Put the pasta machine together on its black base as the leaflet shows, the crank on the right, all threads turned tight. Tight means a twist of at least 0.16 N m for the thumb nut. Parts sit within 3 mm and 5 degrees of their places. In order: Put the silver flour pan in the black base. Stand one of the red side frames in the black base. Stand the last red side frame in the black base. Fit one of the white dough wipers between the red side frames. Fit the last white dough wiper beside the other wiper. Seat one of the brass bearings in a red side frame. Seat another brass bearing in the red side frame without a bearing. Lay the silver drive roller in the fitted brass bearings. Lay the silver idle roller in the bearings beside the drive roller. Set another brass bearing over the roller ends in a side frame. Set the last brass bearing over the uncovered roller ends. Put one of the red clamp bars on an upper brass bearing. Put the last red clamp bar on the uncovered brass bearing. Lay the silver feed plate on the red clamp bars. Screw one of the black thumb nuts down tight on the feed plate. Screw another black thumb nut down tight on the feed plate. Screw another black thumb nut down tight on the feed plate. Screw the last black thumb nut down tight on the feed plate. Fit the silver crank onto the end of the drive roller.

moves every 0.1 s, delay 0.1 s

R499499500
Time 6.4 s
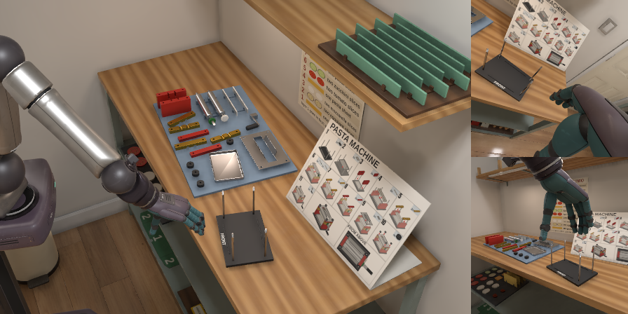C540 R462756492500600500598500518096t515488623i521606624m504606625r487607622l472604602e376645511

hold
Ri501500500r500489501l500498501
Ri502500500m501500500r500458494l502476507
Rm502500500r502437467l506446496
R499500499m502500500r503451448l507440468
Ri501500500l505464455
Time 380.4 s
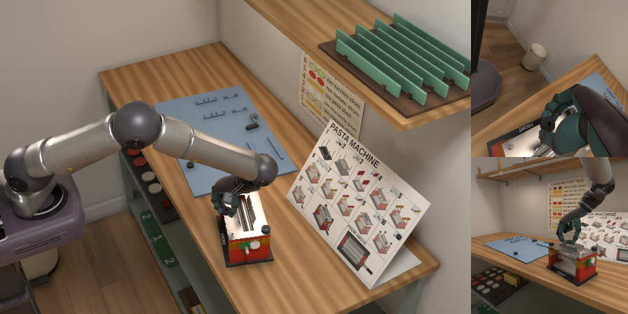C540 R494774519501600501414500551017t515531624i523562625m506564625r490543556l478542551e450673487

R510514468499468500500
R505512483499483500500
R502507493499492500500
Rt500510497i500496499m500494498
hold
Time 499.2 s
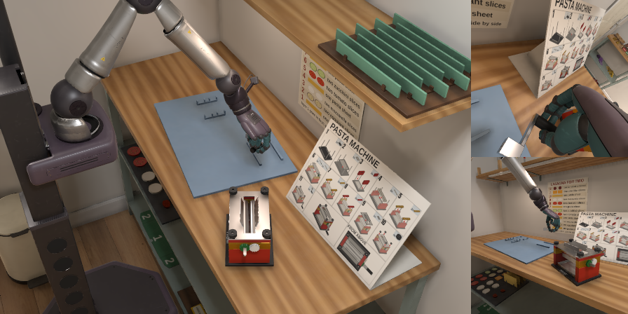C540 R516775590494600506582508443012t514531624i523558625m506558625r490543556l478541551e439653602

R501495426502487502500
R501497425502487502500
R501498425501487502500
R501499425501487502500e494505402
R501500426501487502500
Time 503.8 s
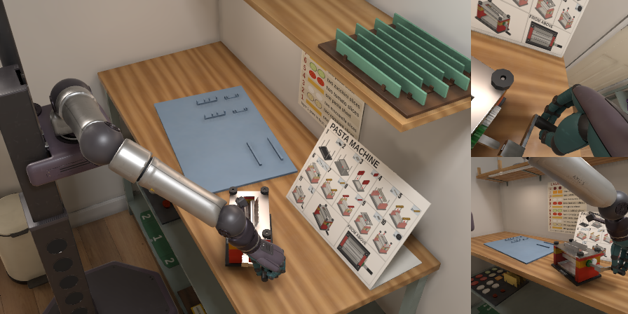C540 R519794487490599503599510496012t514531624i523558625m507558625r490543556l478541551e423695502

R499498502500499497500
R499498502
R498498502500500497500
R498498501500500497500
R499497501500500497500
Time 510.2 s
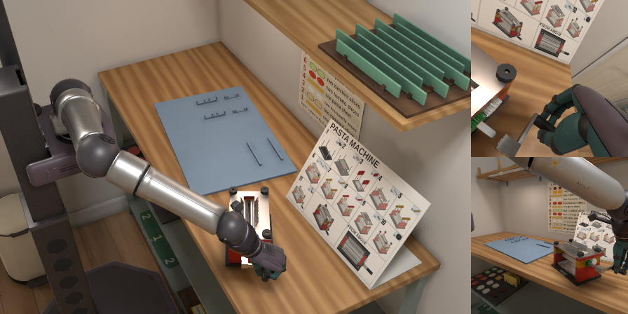C540 R519794486490599504599510511012t517530624i524558625m506556624r490543556l478541551e420702499

hold
R499499501500500499500
hold
R499499502
R499498502500500499500
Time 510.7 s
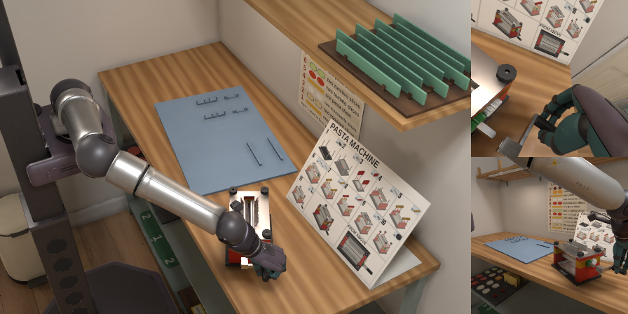C540 R519794486491599504599509511012t515530624i524558625m506557625r490543556l478541551e420702499

R499498502
hold
R499498501500500499500
hold
R499498502500500498500
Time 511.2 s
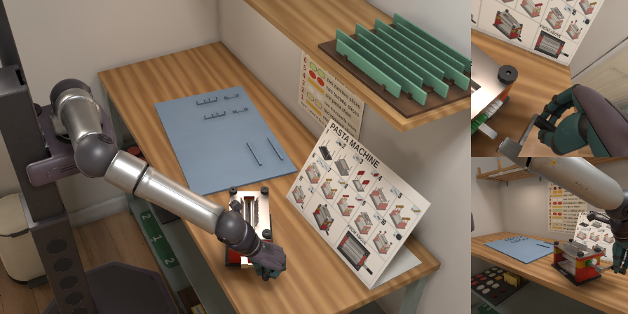C540 R519793487492600504599508511012t515530624i524558625m506557625r490543556l478541551e419702499

hold
hold
R499499502
R499499502500500499500
hold
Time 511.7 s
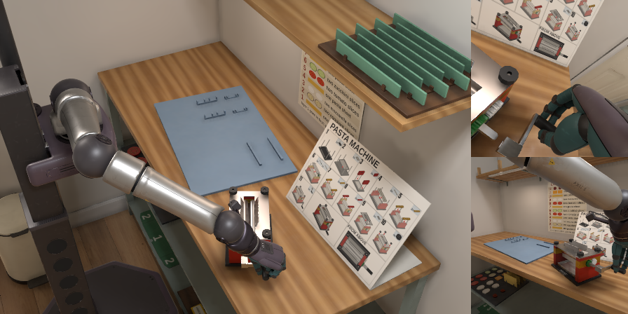C540 R519793487493600504599506511012t515530624i524558625m506557625r490543556l478541551e418702499

R499498502
R499498502500500499500
hold
R499498502500500499500
R499498502500500499500t501525491
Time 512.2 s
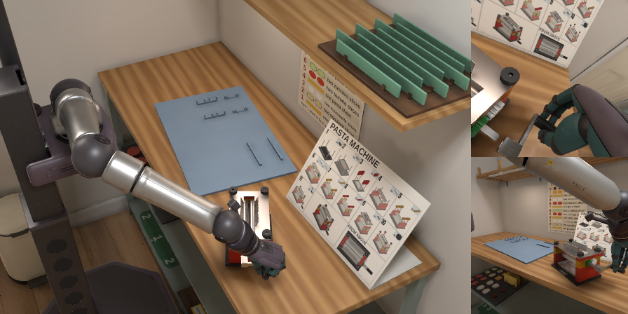C540 R519793487495600504599505511012t515530624i524558625m506557625r490543556l478541551e418701498

hold
R499499502500500499500
hold
R499499502500500499500
R499499503
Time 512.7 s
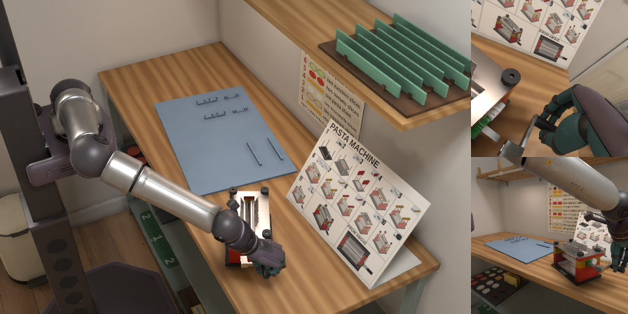C540 R519793488496600504599504511012t514531624i524558625m506558625r490543556l478541551e417701498

R499498505500500499500
R499498506
R499499508
R499499509
R499499508
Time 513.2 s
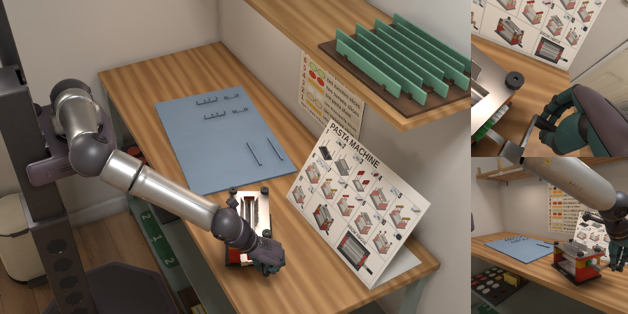C540 R519793490497600504599503511012t514531624i524558625m506558625r490543556l478541551e417700498

hold
Rt505524491m499488494
R499499502
hold
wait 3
R500499502
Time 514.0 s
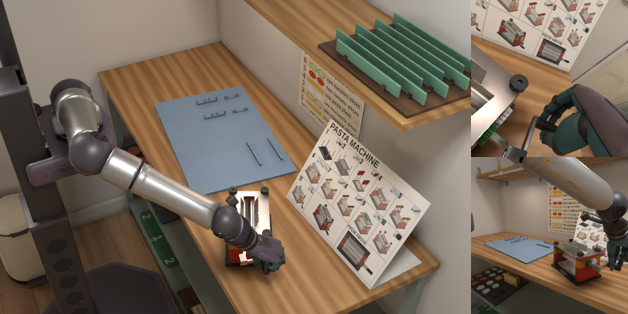C540 R519793491497600504599503511012t512531624i524557625m505558625r490543556l478541551e417699498

Rt507525491
hold
R499499501
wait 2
R499499500500502499500
R499499499500504499500
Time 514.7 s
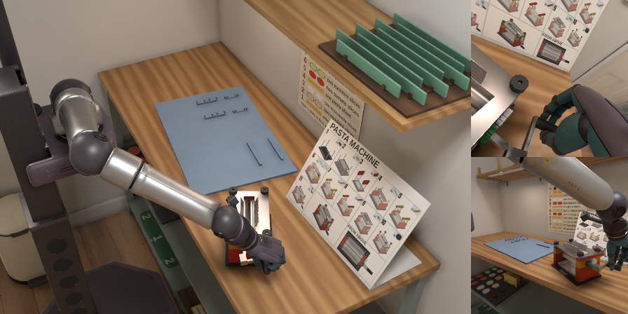C540 R519793492497600504599503511012t512531624i524557625m505558625r490543556l478541551e417699499

R498498498500505498500
R498498498500505498500
R498498498499505498500
R498499498499505498500t508525491i497488495m500487494
R499498498499505498500
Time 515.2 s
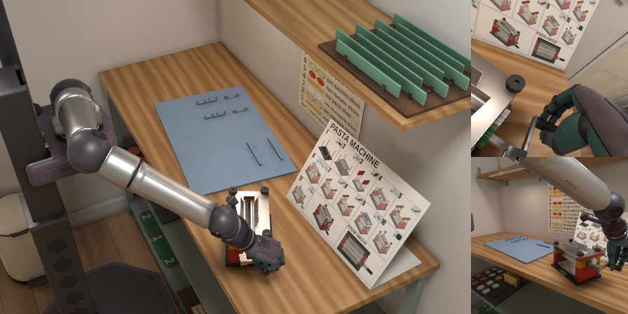C540 R519793490500600504600500504012t513531624i524557625m506558625r490543556l478541551e416697499

R499498498500505498500
R499498498500505498500
R498499498500505498500
R498499498500505498500
R499498498500505498500
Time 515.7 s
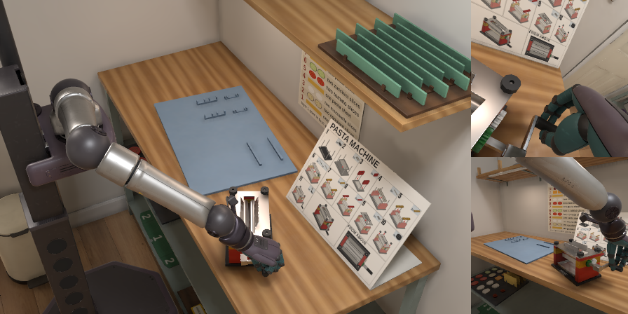C540 R519792489503600504600497497012t514531624i524557625m506558625r490543556l478541551e416695499

R499498498500505498500
R499498499499505498500
R499498498499505498500
R499498498499505498500
hold
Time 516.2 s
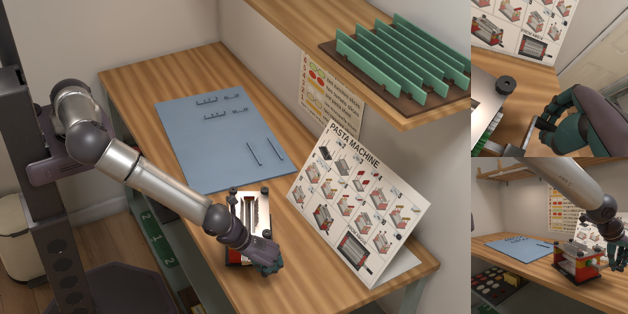C540 R519792488506600503599494490012t514530624i524557625m506558625r490543556l478541551e416692500

hold
hold
hold
R499500500500500502500
R500501499500500504500
R500502499500499505500
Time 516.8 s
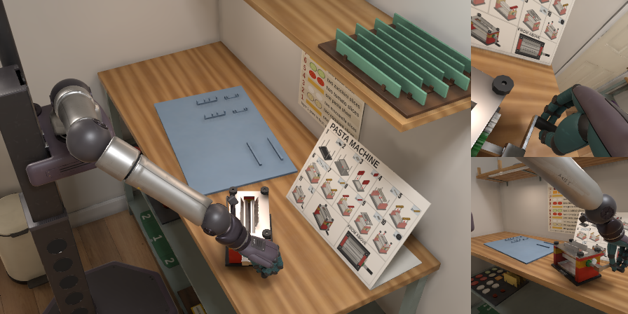C540 R518792487505600503599495489012t514530624i524557625m506558625r490543556l478541551e417691501

R501502500501499506500
R500502500501499507500
R501502501500499507500
R501502501500499507500
R501502502500498507500
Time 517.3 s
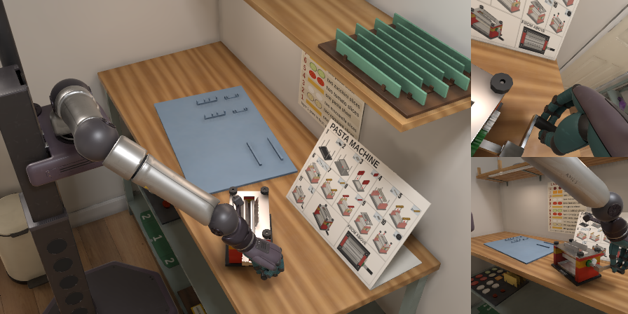C540 R519794487495600503599505491012t515530624i524557625m506557625r490543556l478541551e422692503

R500502501500499508500
R500502502500498508500
R500502501500499507500
R501502502500499507500
R500503501500499507500
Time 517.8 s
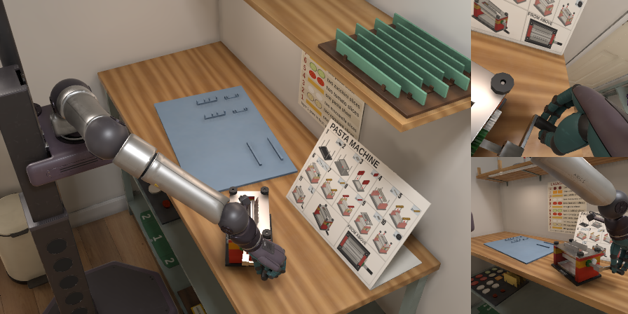C540 R519795488485599503599515493012t515530624i524557625m506557625r490543556l478541551e427693505

R501502501500499507500
R500501501
hold
R499499501
hold
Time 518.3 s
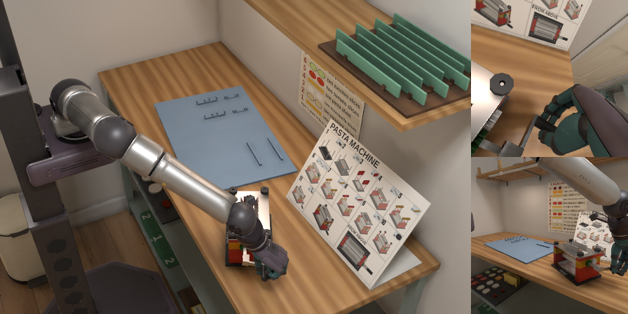C540 R519796488479598503597521494012t515530624i524557625m506557625r490543556l478541551e430694506

hold
hold
R499499499500499501500
R499500497501498502500
R499500497501496503500
R499500498502496503500
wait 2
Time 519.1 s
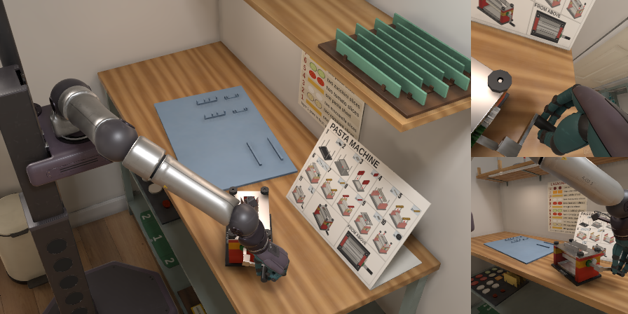C540 R519796487475597503597525498012t516530624i524558625m506556625r490543556l478541551e431697506

R499499500500499501500t503526491m499490495
hold
hold
hold
R499499501500499500500
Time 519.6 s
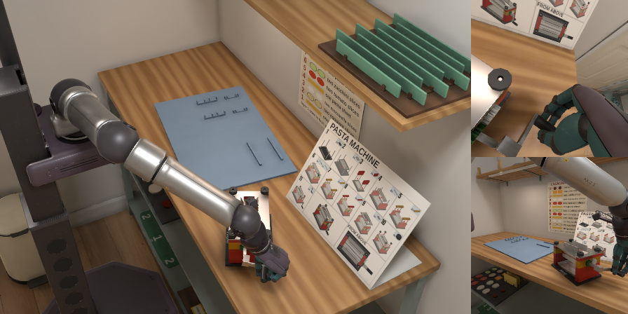C540 R519796487474597504597526499012t516530625i523558625m506556625r490543556l478541551e431698506

R499499502501498500500
R499499502501497499500t502526490
R499499502501496499500
R499499502501496500500
R499499502501496500500
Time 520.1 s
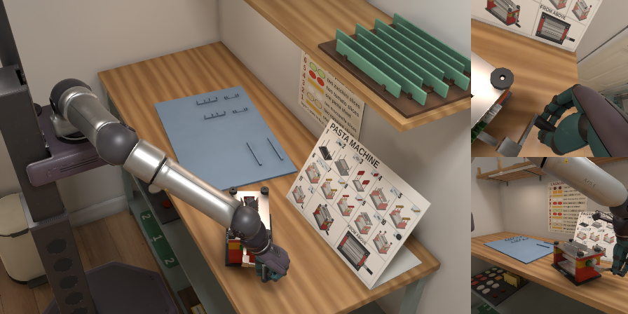C540 R519796487475597504597525504012t515530625i523558625m506557625r490543556l478541551e431699506

R499499503501496500500
R499499503501496500500
hold
R499498501501499500500
hold
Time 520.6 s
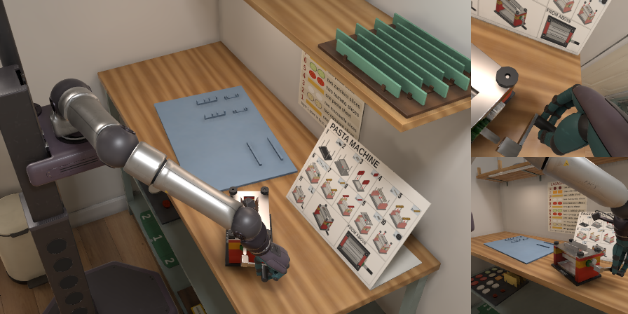C540 R519796488474597504596525508012t515530624i523558625m506557625r490543556l478541551e431700505

hold
hold
Rt501526490i498488495m500490495
hold
hold
hold
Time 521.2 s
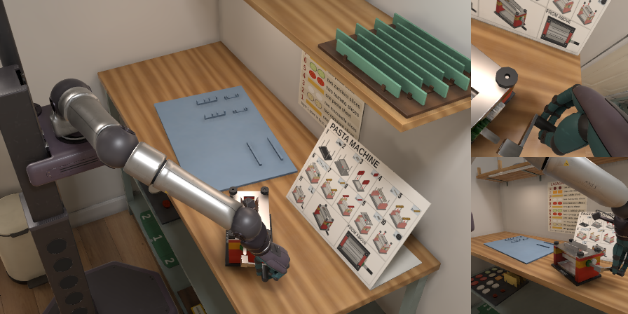C540 R519796488474597504596525508012t514530624i524557625m507557625r490543556l478541551e431700505

hold
R499499501499501500500
hold
hold
R499499501500501500500
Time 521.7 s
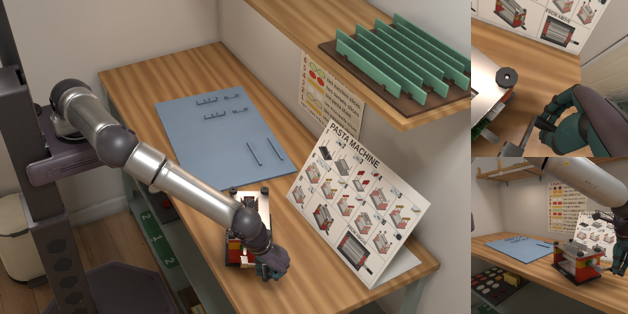C540 R519796488474597504596525507012t514530624i524557625m507558625r490543556l478541551e431700506

R499499501500501500500
R499498502
R499498504500501500500
R499498505t504525491
R499499506
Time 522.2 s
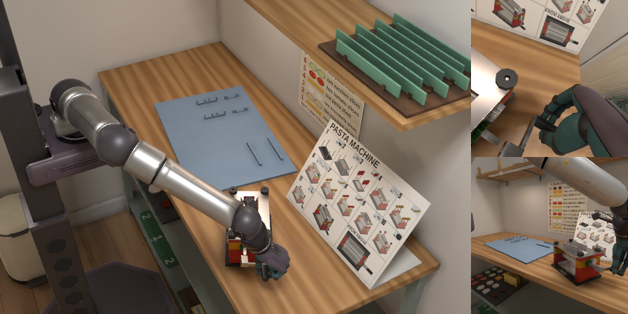C540 R519796488474597504596525506012t514530624i524557625m507558625r490543556l478541551e431699506

R499499507
R499499507
R499499507
hold
hold
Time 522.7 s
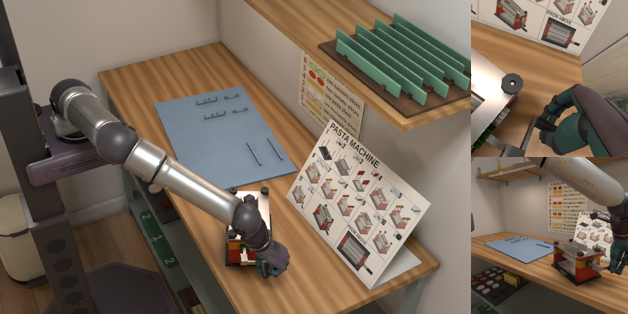C540 R519796491474597504597525506012t513531624i524557624m507558625r490543556l478541551e431698506

hold
hold
R498499500499501500500
R498499500499502500500t507525491m498487494
R498498499499504499500
R499498499499504499500
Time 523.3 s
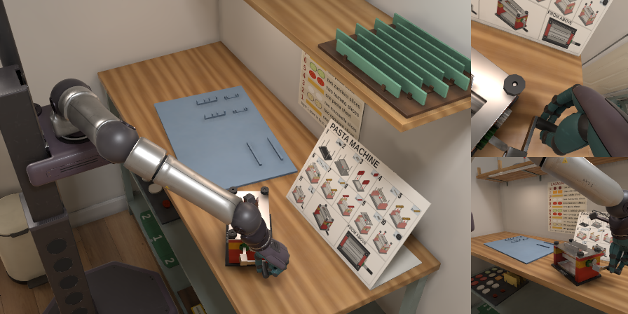C540 R519796491474597504597526505012t512531624i524557624m506559625r490543556l478541551e431697506

R499498499499504499500
R499499500499504500500
R499499500499504500500
R499499499499504500500e500499500
R499499499499504500500
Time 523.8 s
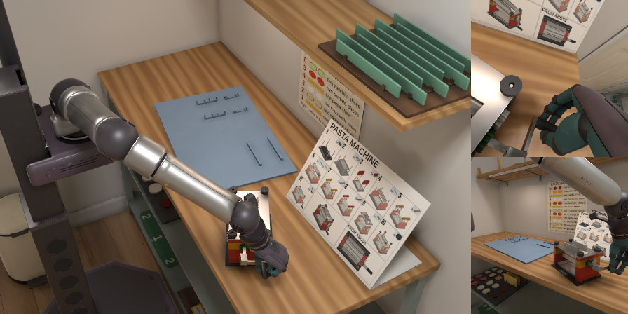C540 R519796490475597504597525500012t512531624i524557624m505558625r490543556l478541551e431695507

R499499499499504500500t508525491
R499499499499504500500
R499499499499504499500
R499499499499504499500
R498498499498504500500
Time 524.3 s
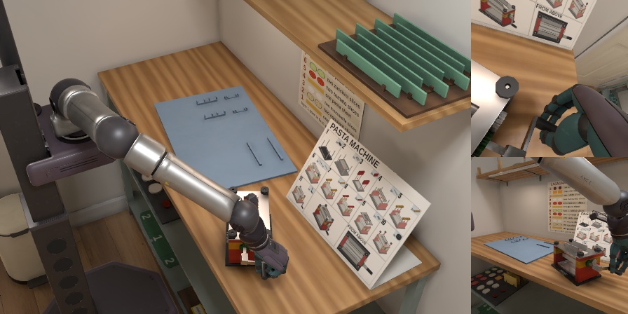C540 R519796490476597504597524494012t514530624i524557624m505558625r490543556l478541551e431694507

R499498499498504500500
R499499499498504500500
hold
R499499501
R500499502500501500500
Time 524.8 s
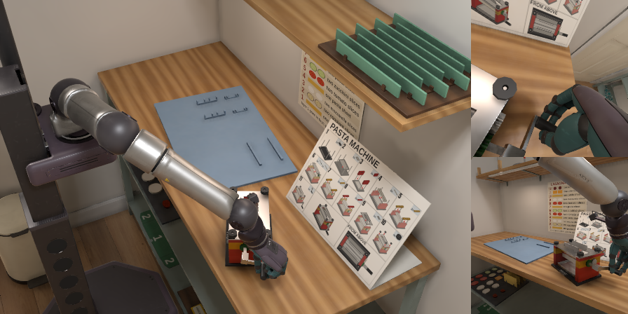C540 R518796489476597503596524489012t514530624i524557624m505558625r490543556l478541551e432692508

R500499503500501500500
R499499503
R499498503
hold
R499499502
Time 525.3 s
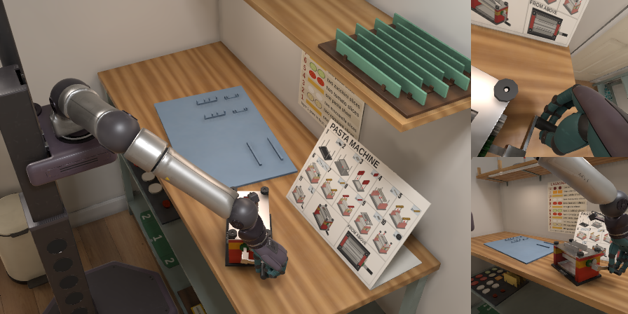C540 R518796490476597503596524488012t513530624i524557624m505558625r490543556l478541551e432691509

hold
R499499501
hold
hold
R500499501500500500500t508526490
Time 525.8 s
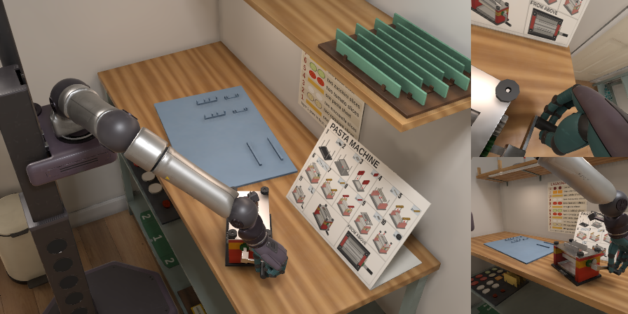C540 R518796490476597503596524488012t514530624i524557624m505558625r490543556l478541551e432691509

R500499502500499500500
R500499503
R500499503500498500500
R500499503
R500499504500498500500
R500499505
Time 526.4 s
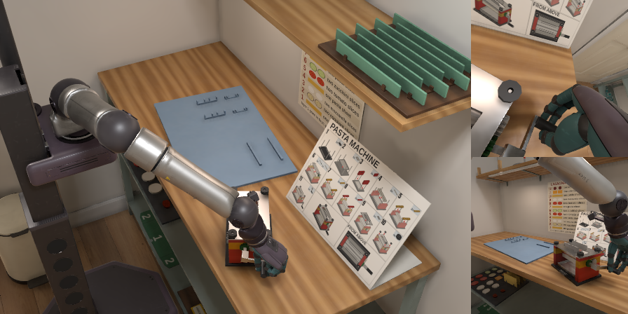C540 R519796491476597503596525490012t514530624i524557624m505558625r490543556l478541551e432692509

R500499507
R500499508
R500499509500500500500
hold
hold
